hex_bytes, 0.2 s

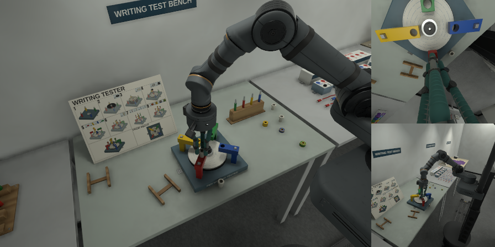R 18 639 567, -1 100 -2, 96 2 29, 22. Base. Camera 786, -4 66 75, 100 7 0

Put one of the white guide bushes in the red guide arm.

80080E80D800800800E36800800800
